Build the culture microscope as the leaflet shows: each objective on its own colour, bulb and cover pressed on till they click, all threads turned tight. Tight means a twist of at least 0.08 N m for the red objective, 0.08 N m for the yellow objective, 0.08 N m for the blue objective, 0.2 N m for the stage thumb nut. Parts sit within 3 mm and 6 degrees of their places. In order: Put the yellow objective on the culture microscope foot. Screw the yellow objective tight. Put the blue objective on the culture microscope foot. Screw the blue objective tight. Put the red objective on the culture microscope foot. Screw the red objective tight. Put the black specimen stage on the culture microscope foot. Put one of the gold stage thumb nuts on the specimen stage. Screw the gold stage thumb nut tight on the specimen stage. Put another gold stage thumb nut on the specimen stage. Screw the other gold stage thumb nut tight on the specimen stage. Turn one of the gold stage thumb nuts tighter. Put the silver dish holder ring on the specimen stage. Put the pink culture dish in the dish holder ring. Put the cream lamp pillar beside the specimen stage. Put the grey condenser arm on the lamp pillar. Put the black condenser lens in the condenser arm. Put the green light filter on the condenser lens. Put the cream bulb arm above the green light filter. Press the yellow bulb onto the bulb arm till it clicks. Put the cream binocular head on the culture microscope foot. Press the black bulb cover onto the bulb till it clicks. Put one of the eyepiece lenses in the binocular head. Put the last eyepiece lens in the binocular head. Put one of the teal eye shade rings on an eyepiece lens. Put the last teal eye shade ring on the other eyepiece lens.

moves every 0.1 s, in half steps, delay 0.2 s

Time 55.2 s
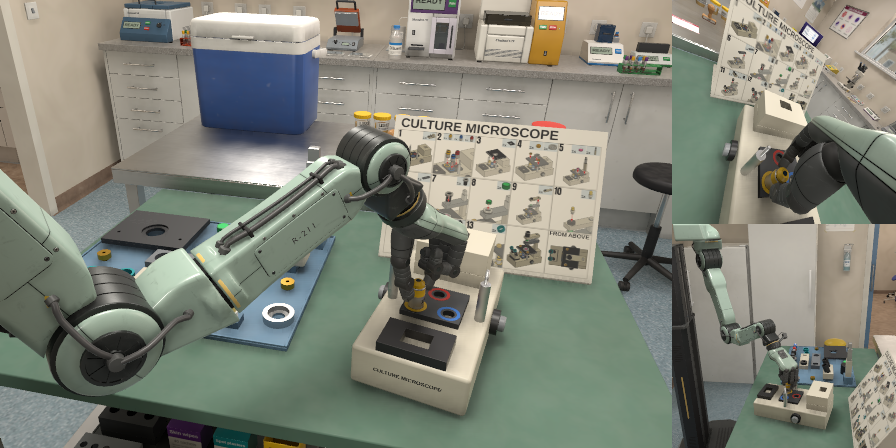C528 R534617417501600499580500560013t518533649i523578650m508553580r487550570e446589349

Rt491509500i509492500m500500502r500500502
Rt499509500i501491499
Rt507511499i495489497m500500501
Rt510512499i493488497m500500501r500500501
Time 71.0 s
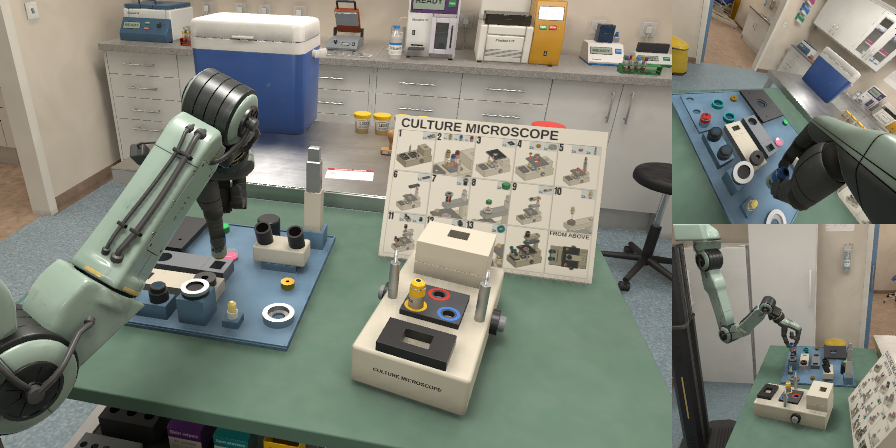C528 R459603427500600501478499598007t519538649i521576650m508553576r487551568e424596343

R605488481499496498500
R606488482
R606490482499498498500t502512496r500501499
R603490482
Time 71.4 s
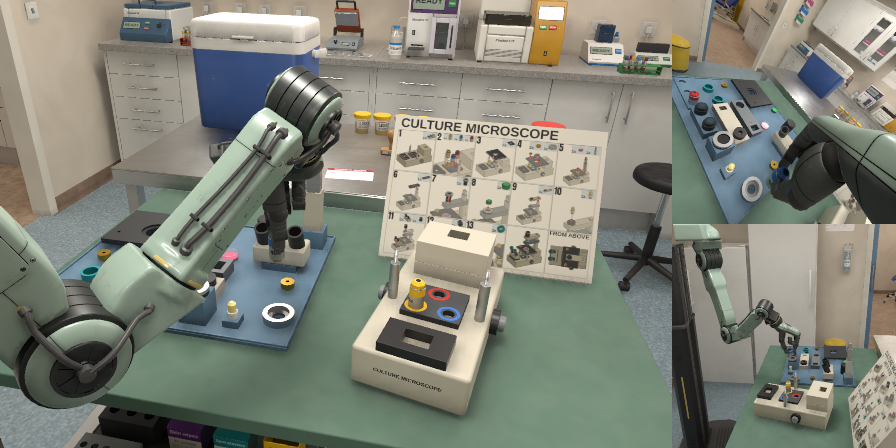C528 R482601423499600501475499597007t519538649i521576650m508553576r487551568e438592348

R605488481499498498500
R603490482
R606492482500498500500
R606496482
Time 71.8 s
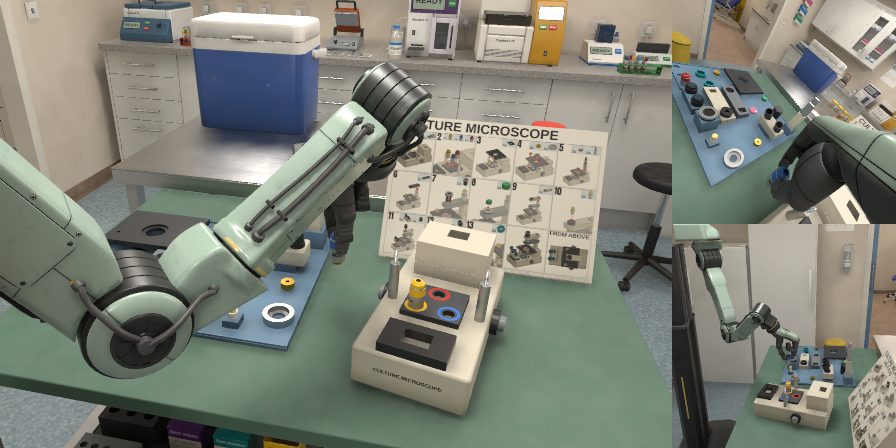C528 R505599419499600501474499596007t519538648i521576650m508553576r487552567e453585351

R603502482501498497500
R602514483
R595526484501498497500
R579544488
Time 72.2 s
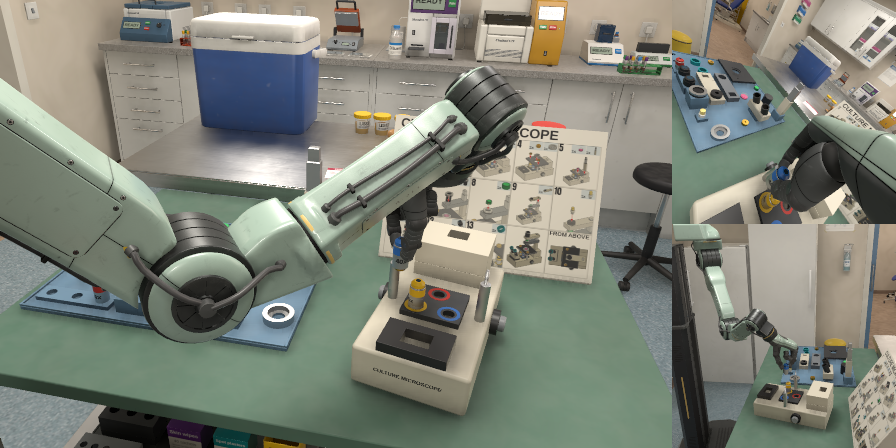C528 R529599415499600501472499596007t519538648i521576650m508553576r487552567e469575352

R561560491501498497500
R534556496
R512540498
R502522499
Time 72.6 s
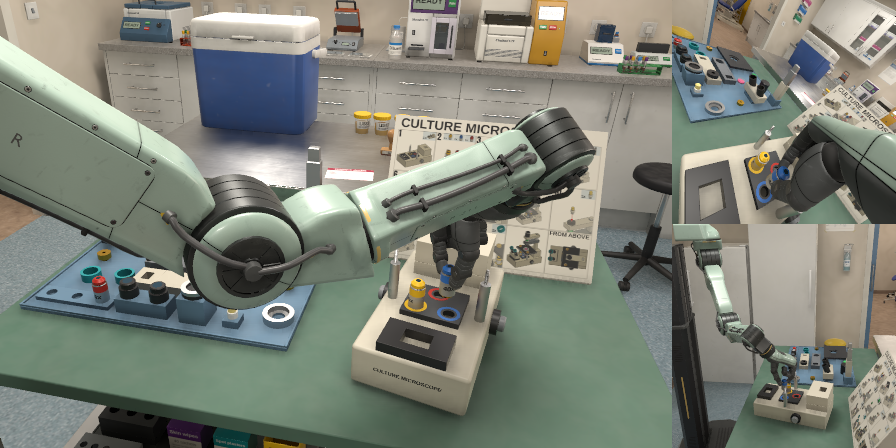C528 R545609412498600501470498595007t519538648i521576650m508553576r487552567e480564352

R498508501
Rt503512497
hold
hold
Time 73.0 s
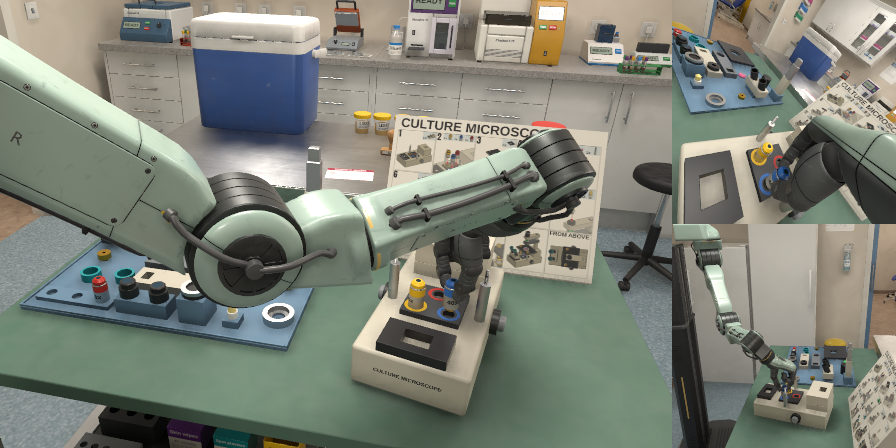C528 R545614412500600502470498596007t519538648i521576650m508553576r487552567e480564352

hold
hold
R500500500
R500504500
R502508499
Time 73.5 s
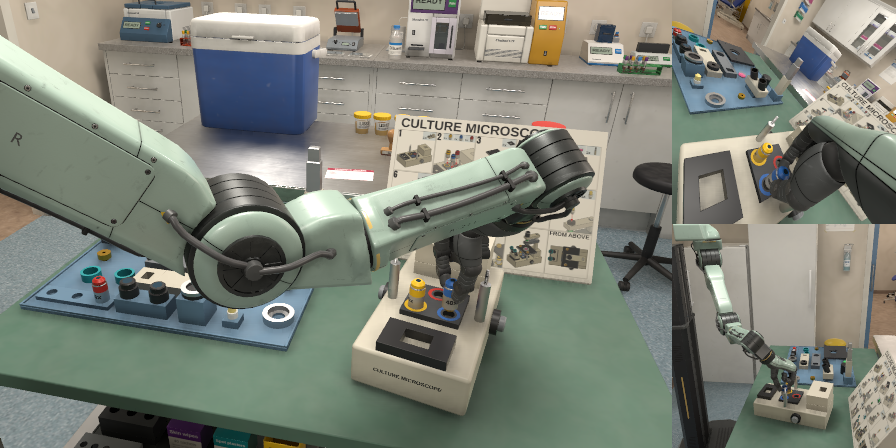C528 R545614412500600502471498596007t521538649i521576650m508553576r487552567e480564352

R499510498502500499500
R499510498
R499510498
R500508500t500511497i501488496
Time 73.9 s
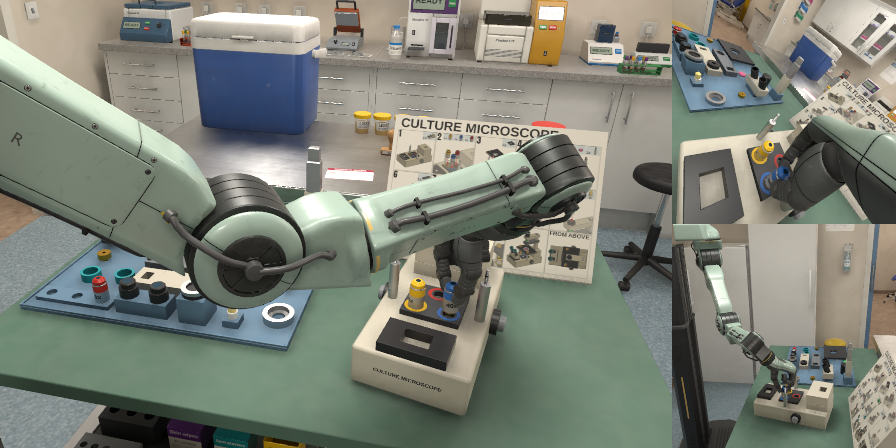C528 R546615412500600502470498596007t521538649i521576650m508553576r487552567e480564351

hold
hold
hold
Rt501503499i501497499m500500501r500500501
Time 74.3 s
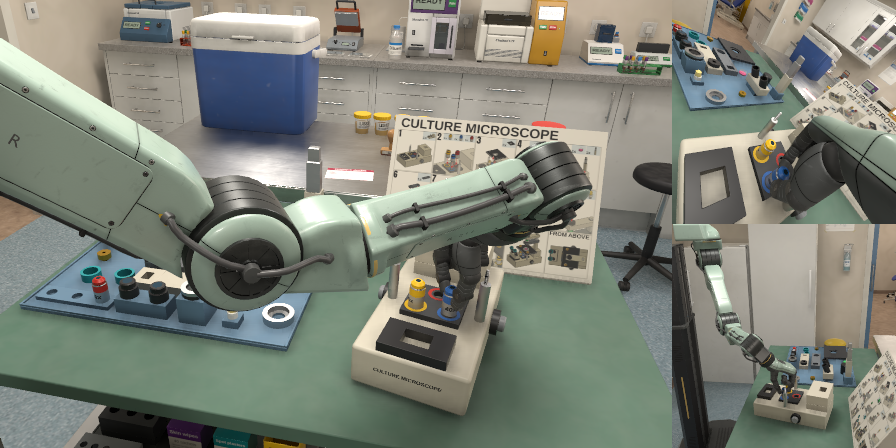C528 R546617412500600502470498596008t520538649i521576650m508553576r487552567e480565351

Rt500496500i500504500m500500503r500499502
Rt498496500i501504500r500499503
Rt493498500i506502500m500500503r500499503
Rt487502500i512498500m500500503
Rt485506500i514494500r500500502
Rt489508500i510492500m500500502
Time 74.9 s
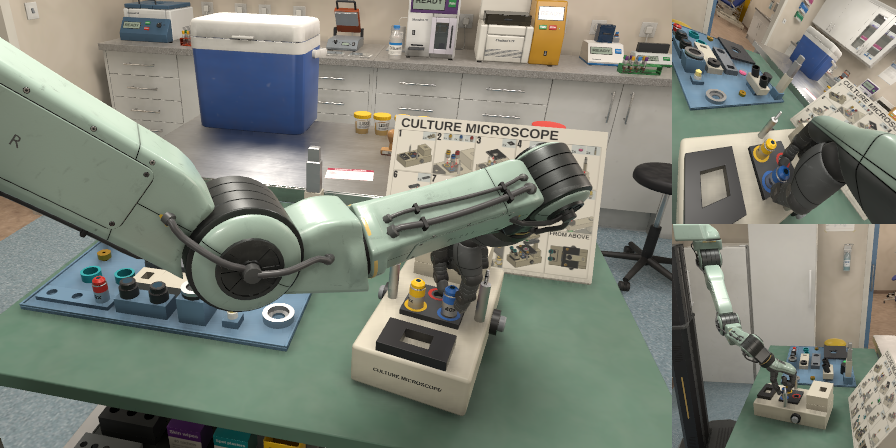C528 R546617412500600502470498596013t516534649i525579650m508553580r487551570e480565351

Rt497508500i503493500r500500502
Rt504509500i497492499m500500502
Rt507509499i495492498
Rt507505500i496494499
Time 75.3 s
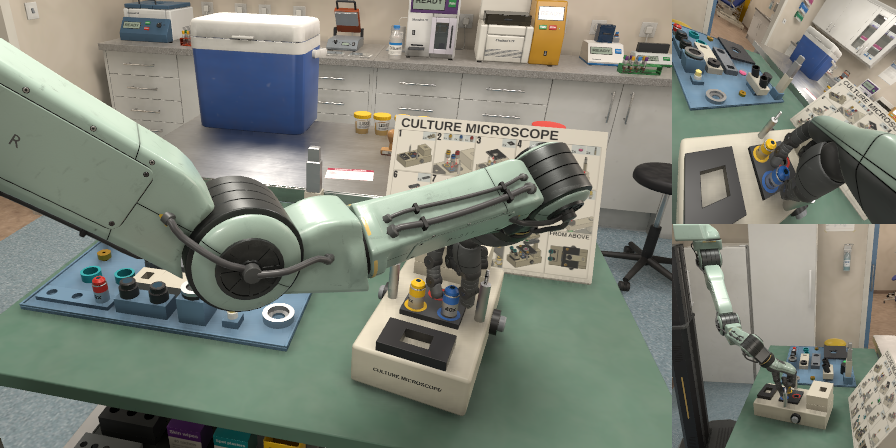C528 R546617412500600502470498596000t504543649i537571650m508553582r487551573e480565351

Rt507504499i496495498r500500501
Rt508503499i496496498
Rt509503499i495496498
Rt509503499i494496498
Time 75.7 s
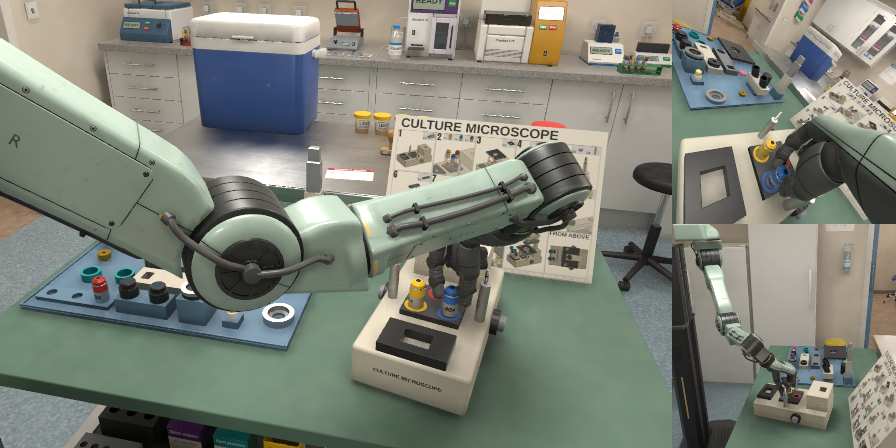C528 R546617412500600502470498596000t507544649i533571650m508553583r487550573e480565351

Rt510504499i493496498m500500501
Rt511505498i494495498
Rt510506498i495494498
Rt509507498i497493498
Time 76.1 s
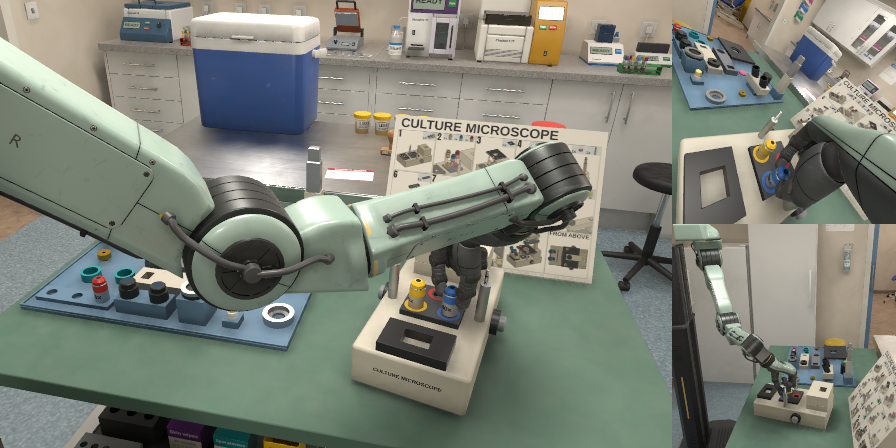C528 R546617412500600502470498595006t513539649i526575650m508553584r487551574e480565351

Rt504500500i497501500
Rt502497500i499504500
Rt501496499i500504499
Rt497497499i504502499
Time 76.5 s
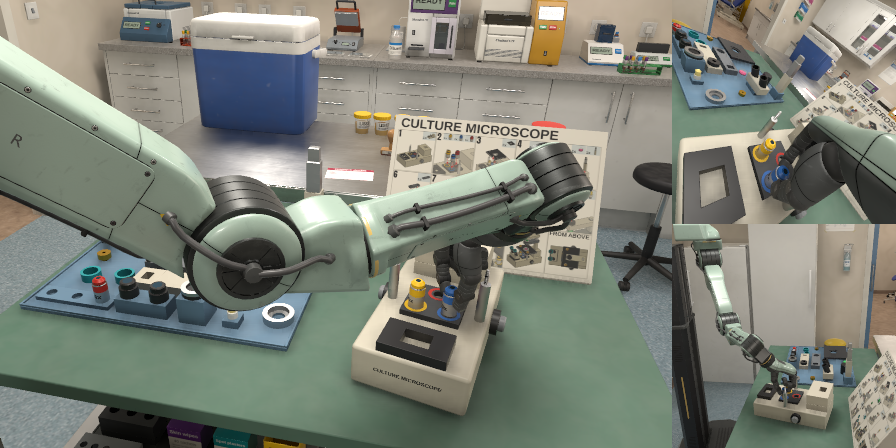C528 R546617412500600502470498596009t519537649i521577651m508553584r487551574e480565351

Rt490501500i510499500
Rt485505500i514495500
Rt486508500i512493500
Rt494508500i506493500
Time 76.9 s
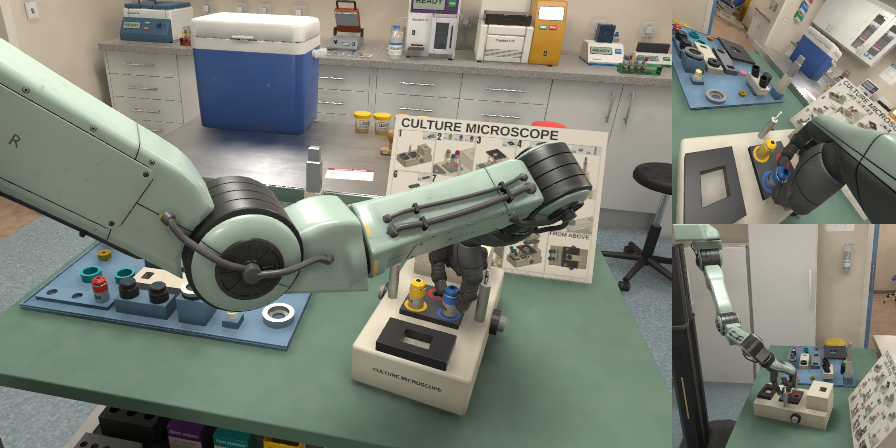C528 R546617412500600502470498596012t513535649i529579650m508553584r487551574e480565351

Rt501508500i499492499
Rt506509499i495491498
Rt507506500
Rt506503500i496496499
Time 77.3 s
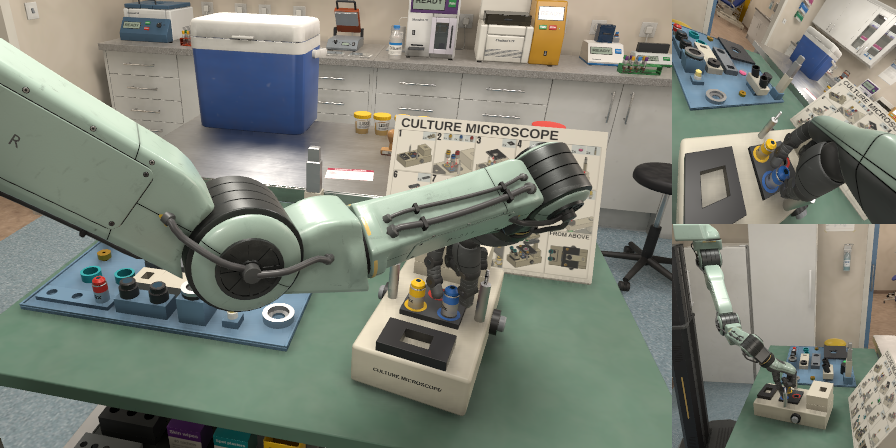C528 R546617412500600502470498596000t504544649i536569650m508553584r487551574e480565351

Rt506502500
Rt508502499i496497498
Rt509503499i495497498
Rt510503498i494496498
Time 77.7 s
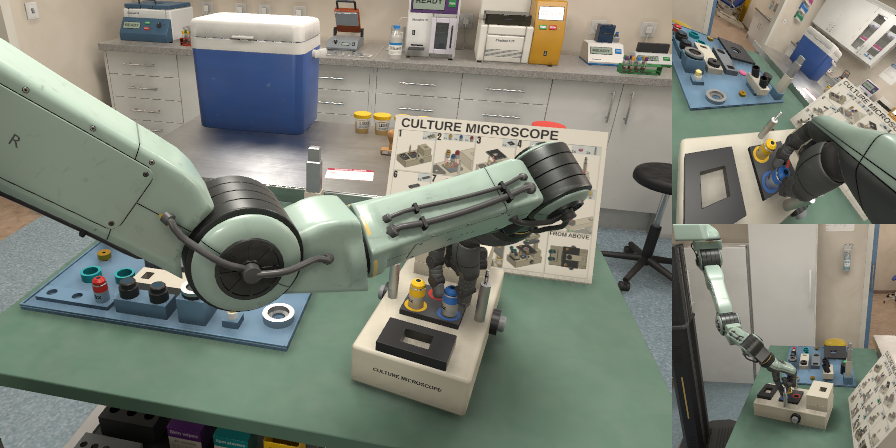C528 R546617412500600502470498595000t508544649i533571650m508553584r487551574e480565351

Rt510504498i493495498
Rt510505498i493494498
Rt509507498
Rt505500500i497500500
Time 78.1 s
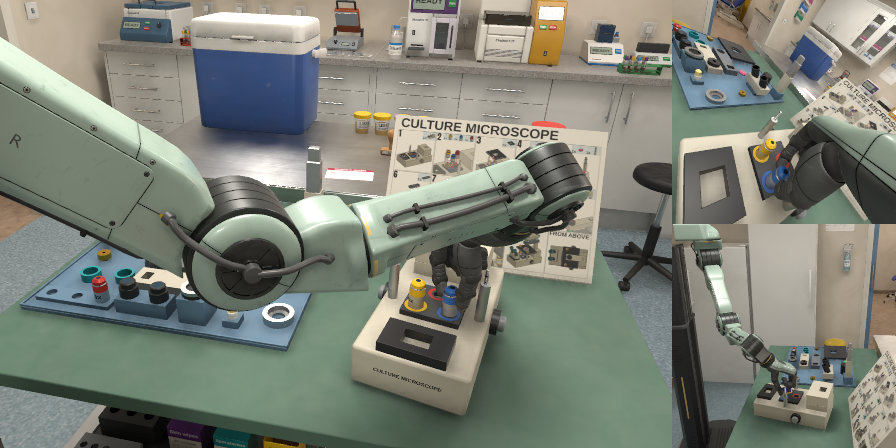C528 R546617412500600502470498595006t514539649i525575650m508553584r487551574e480565351

Rt503498500i499503500
Rt502496500i499504500
Rt499497500i502503500
Rt492499500i507501500
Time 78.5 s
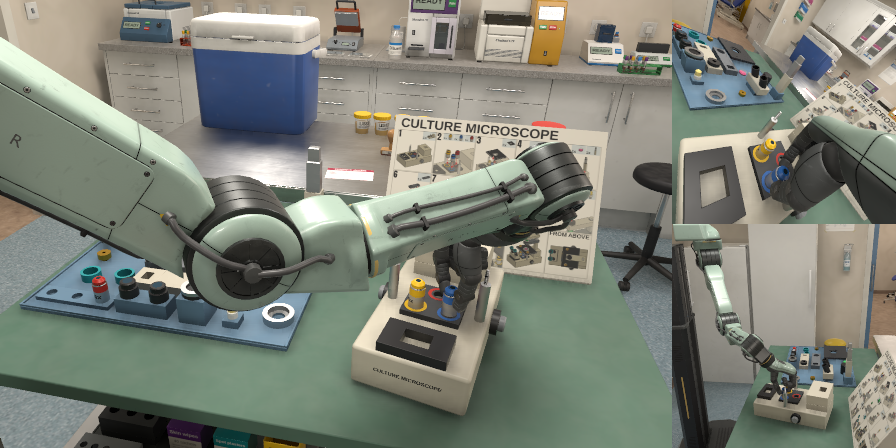C528 R546617412500600502470498596011t520536649i521578650m508553584r487551574e480565351

Rt486504500i513497500
Rt485508500i514493500
Rt491508499i509492499
Rt499508499i502492499
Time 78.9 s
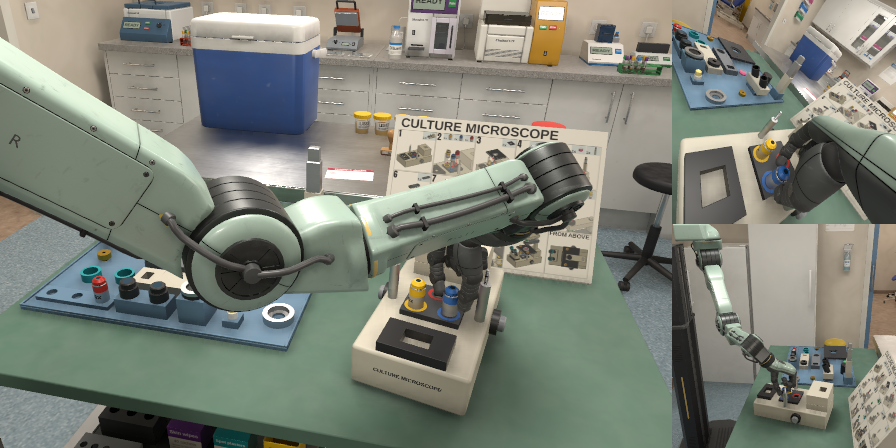C528 R546617412500600502470498596011t509536649i532578650m508553584r487551574e480565351

Rt505508499i496492498
Rt507508499i495492498
Rt507505500i496495499
Rt507504500i496496499
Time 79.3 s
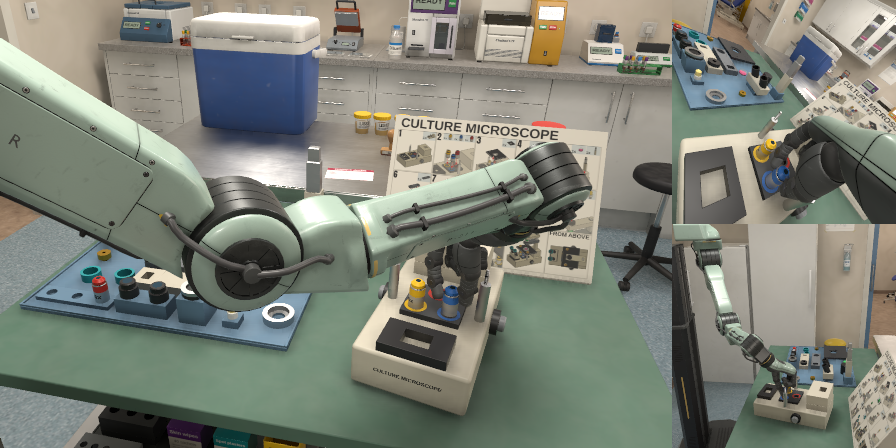C528 R546617412500600502470498596000t505544648i536569649m508553584r487551574e480565351

Rt508503500i495496499
Rt508503499i494496498
Rt509503499i494496498
Rt510504498i494496497
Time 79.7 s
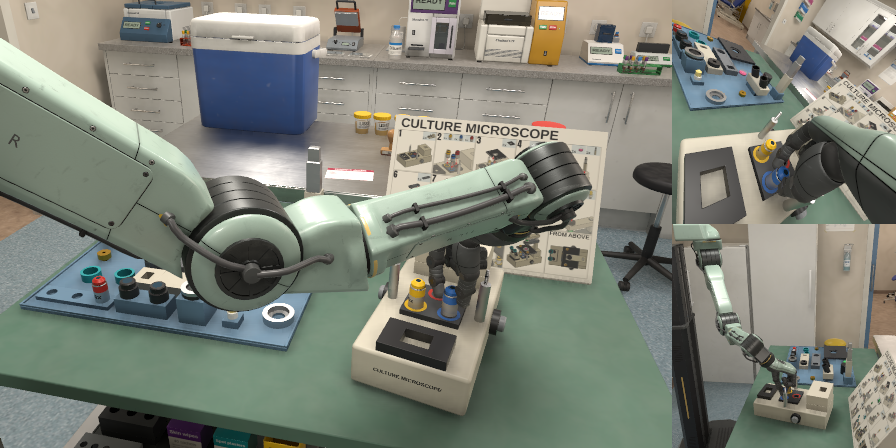C528 R546617412500600502470498595000t509543649i532571650m508553584r487551574e480565351

Rt509505498i494495498
Rt509506498i495494498
Ri497493498
Rt503499500i498501500
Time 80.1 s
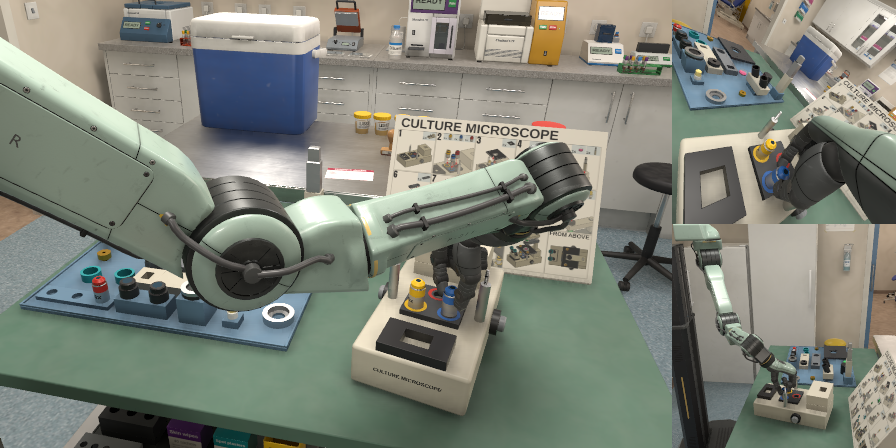C528 R546617412500600502470498595007t516539649i524576650m508553584r487551574e480565351

Rt502496500i499504500
Rt500496500i500504500
Rt495498500i505502500
Rt488502500i511498500
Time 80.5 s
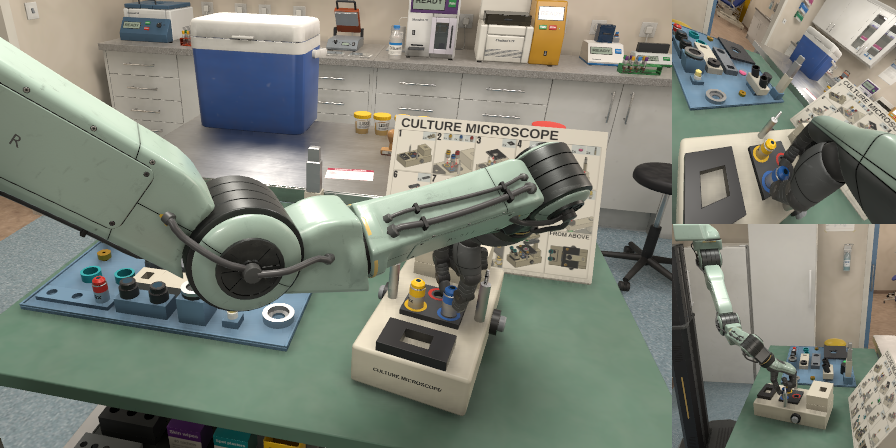C528 R546617412500600502470498596011t520536649i521579650m508553584r487551574e480565351

Rt485506500i514494500
Rt488508499i512493499
Rt496508499i505493499
Rt503508499i498492499
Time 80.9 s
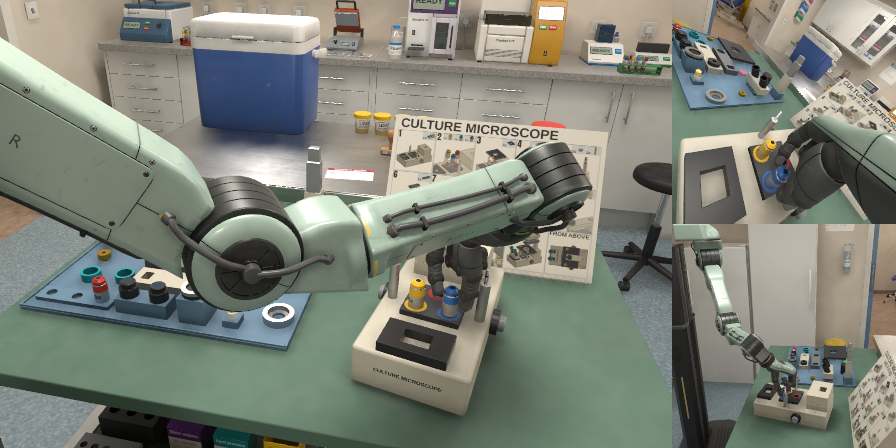C528 R546617412500600502470498596008t506538649i535576650m508553584r487551574e480565351

Rt507508500i495491499
Rt507505500i495494499
hold
Rt507504499i496496498
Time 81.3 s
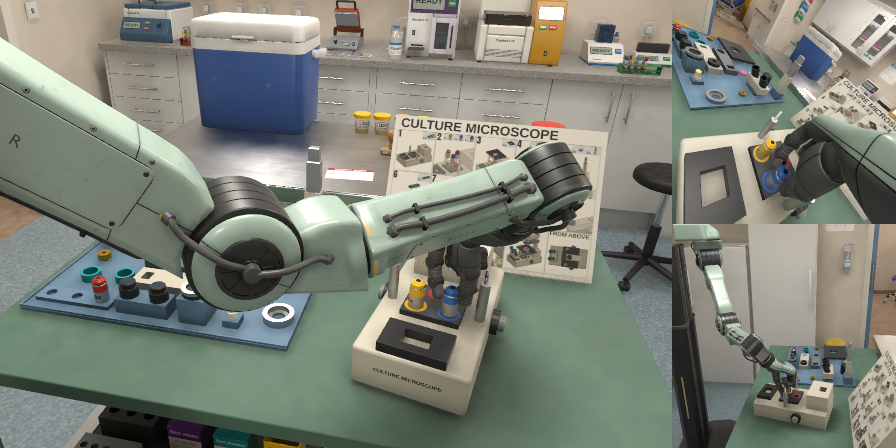C528 R546617412500600502470498596000t506545649i535569650m508553584r487551574e480565351

Rt508503499i495496498
Rt510503499i494497498
Rt511504499i493496498
Rt511505498i494495497
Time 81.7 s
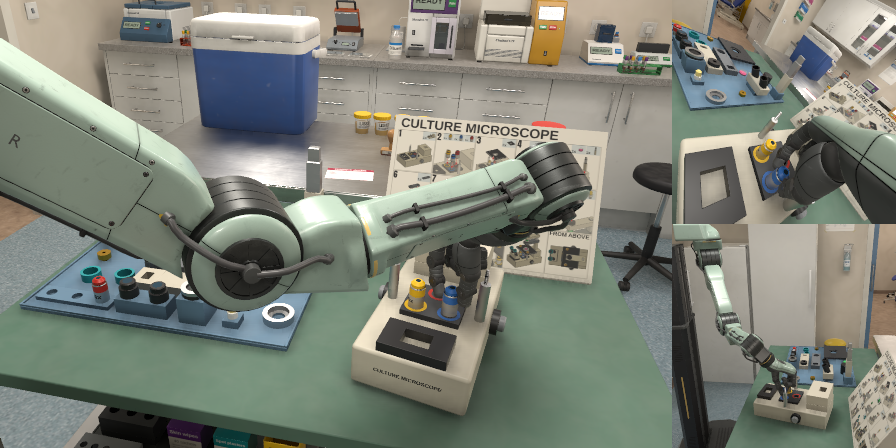C528 R546617412500600502470498595002t508542649i531572650m508553584r487551574e480565351

Rt510506498i495494498
Rt508507498i496493498
Rt505500500i497500500
Rt502497500i498503500
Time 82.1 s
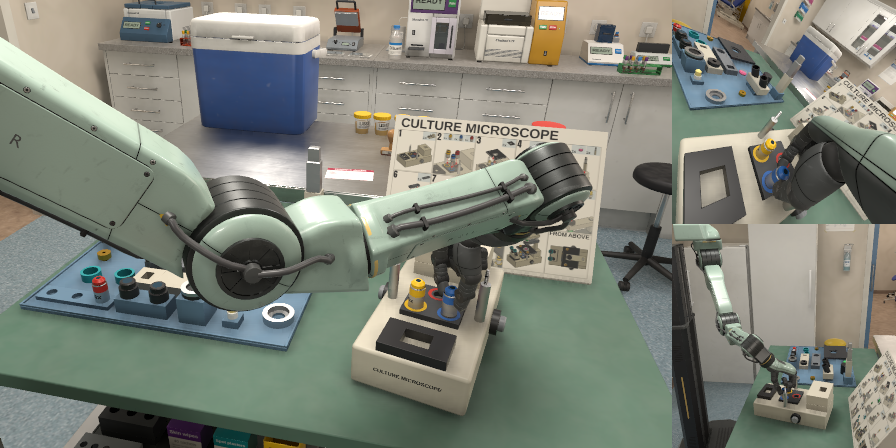C528 R546617412500600502470498596007t517538649i523576650m508553584r487551574e480565351

Rt501496500i499504500
Rt497497500i503503500
Rt491500500i509500500
Rt486504500i514496500
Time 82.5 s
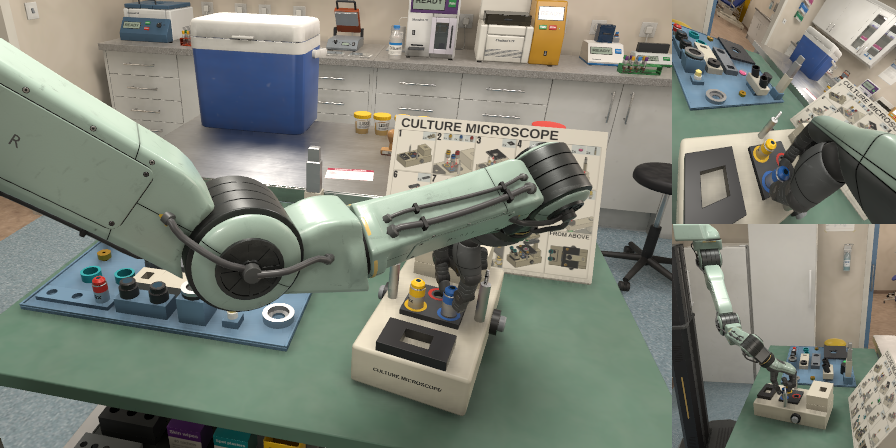C528 R546617412500600502470498596012t520535649i521579650m508553584r487551574e480565351

Rt486508500i513493500
Rt492508499i507492499
Rt500508499i500492499
Rt506509499i496492498
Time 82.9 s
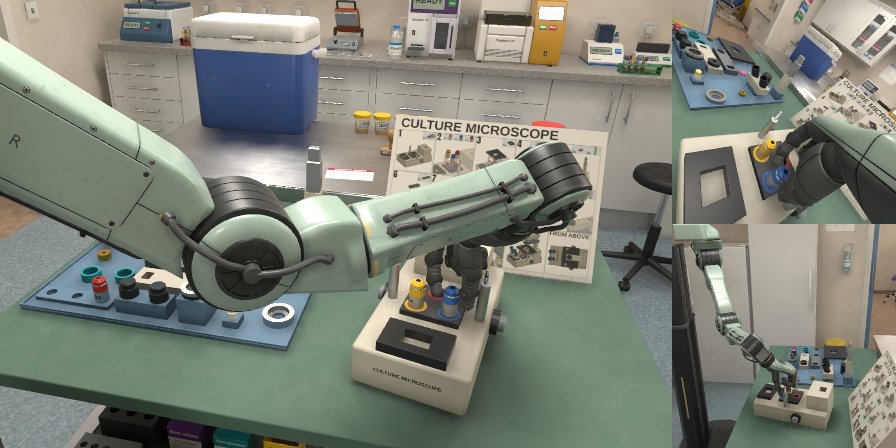C528 R546617412500600502470498596006t504539649i537575650m508553584r487551574e480565351

Rt507508499i495492498
Rt507504500i496495499
Rt507503500i496496499
Rt508503499i495496498
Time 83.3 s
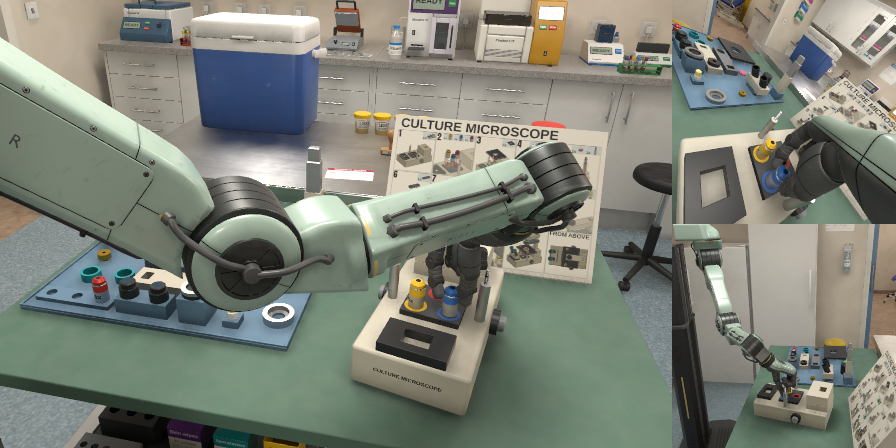C528 R546617412500600502470498596000t505545648i535570650m508553584r487551574e480565351

Rt509503499i495496498
Rt510504499i494496498
Rt511505499i494495498
Rt511506498i494495498
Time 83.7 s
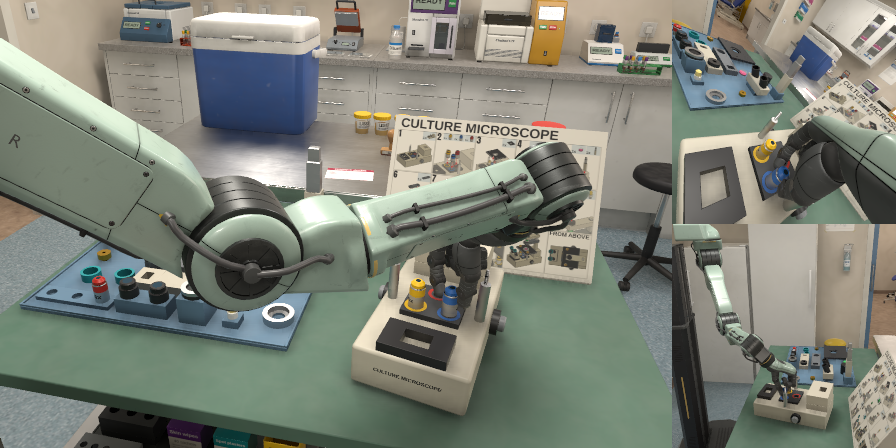C528 R546617412500600502470498595003t509541649i530573650m508553584r487551574e480565351

Rt509507498i495493498
Rt508507498i497493498
Rt503498499i498502499
Rt502495499i500504499
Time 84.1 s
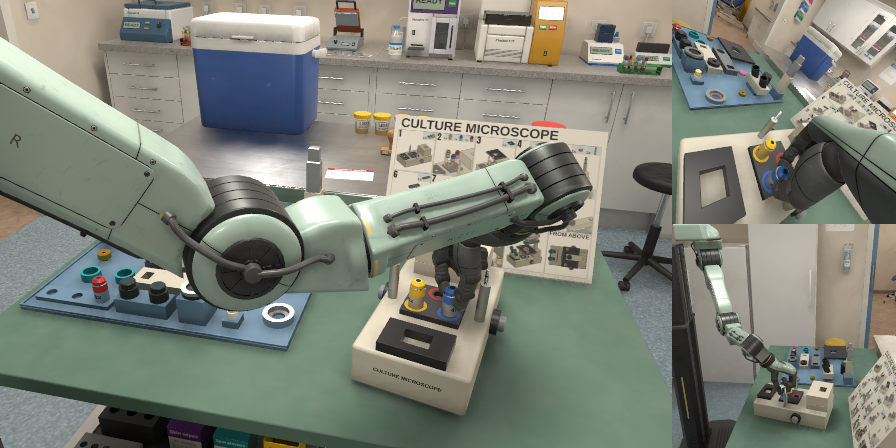C528 R546617412500600502470498596007t518538649i522576650m508553584r487551574e480565351

Rt499496500i501504500
Rt493498500i506502500
Rt487503500i512497500
Rt485507500i514493500
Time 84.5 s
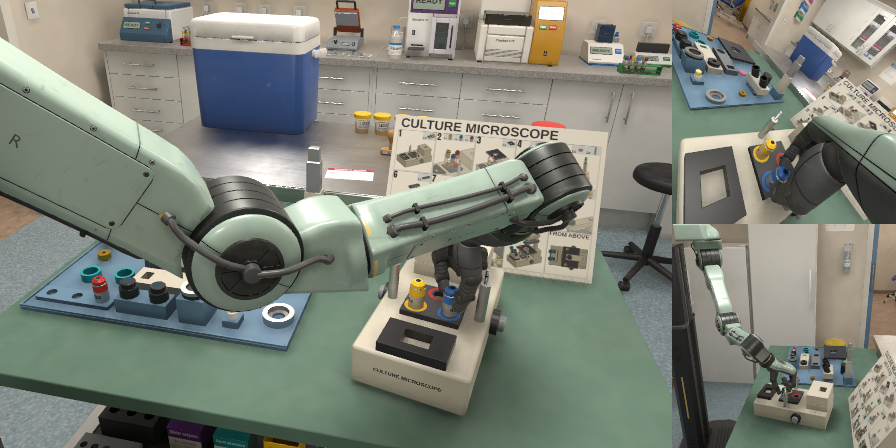C528 R546617412500600502470498596014t519534649i522580650m508553584r487551574e480565351

Rt490509500i510492500
Rt497508500i503493500
Rt504509500i497492499
Rt507508499i495492498
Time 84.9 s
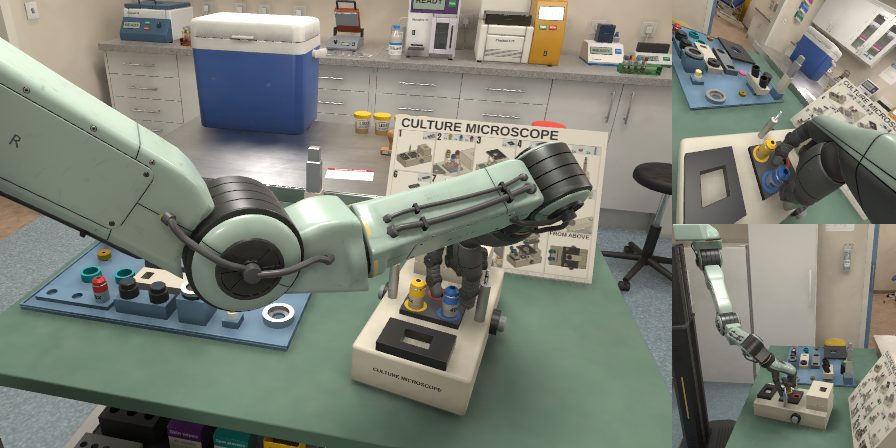C528 R546617412500600502470498596003t503541649i537573650m508553584r487551574e480565351

Rt507505500i496495499
Rt507504499
Rt508503499i496496498
Rt509503499i495496498
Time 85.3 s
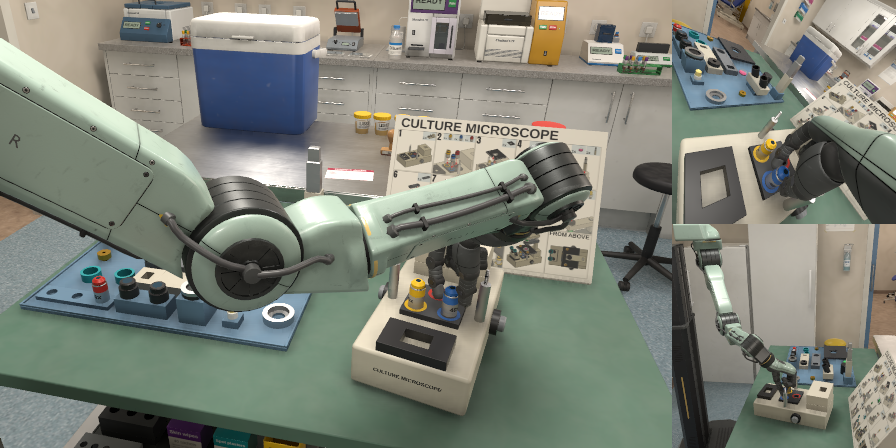C528 R546617412500600502470498596000t506544649i534570650m508553584r487551574e480565351

Rt510503499i494497498
Rt510504499i493496498
Rt511505498i494495498
Rt510506498i495494498
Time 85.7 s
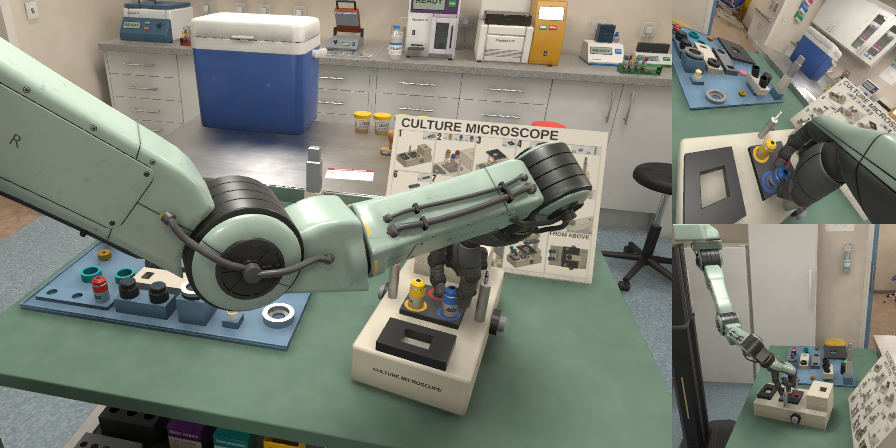C528 R546617412500600502470498595004t511540649i529574650m508553584r487551574e480565351

Rt508507498i496493498
Rt504499500i497501500
Rt502497500i499504500
Rt501496500i500504500
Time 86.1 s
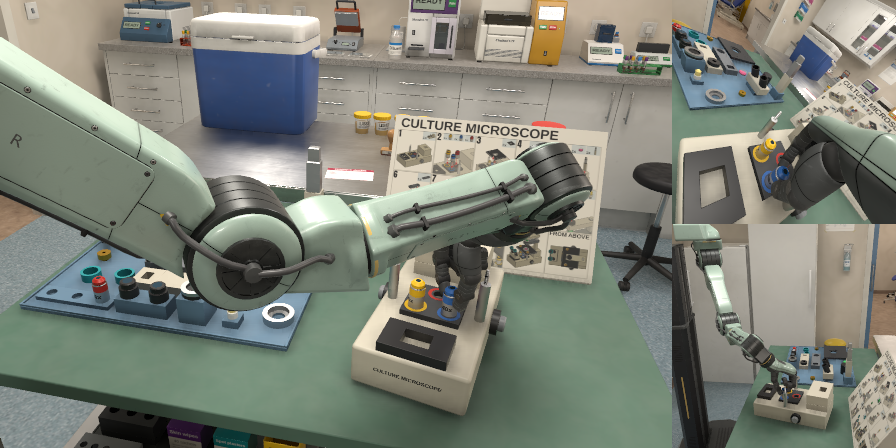C528 R546617412500600502470498595008t519538649i521576650m508553584r487551574e480565351

Rt496497499i504503499
Rt490501500i510499500
Rt485505500i514495500
Rt486508500i512492500
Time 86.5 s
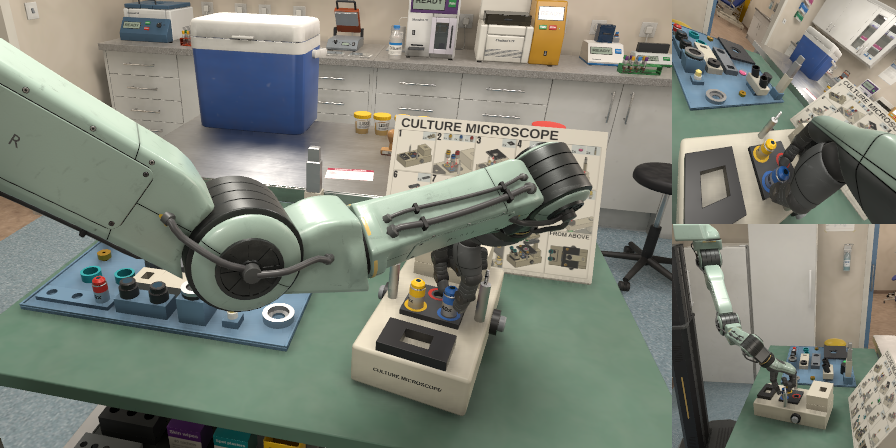C528 R546617412500600502470498596014t518534649i524580650m508553584r487551574e480565351

Rt493508499i505493499
Rt502509500i499492499
Rt507509499i496492498
Rt508506500i496494499
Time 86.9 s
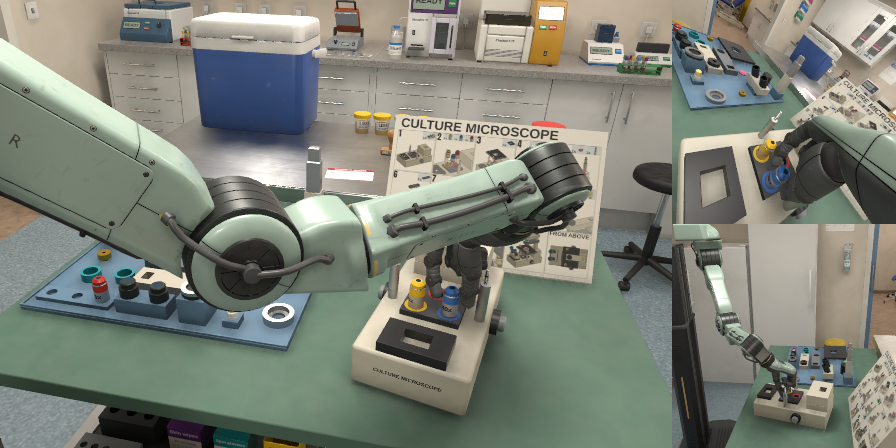C528 R546617412500600502470498596001t503542649i537572650m508553584r487551574e480565351

Rt507504500i496495499
Rt507503500i496496499
Rt508503499i495496498
R500502500t509503499i494496498
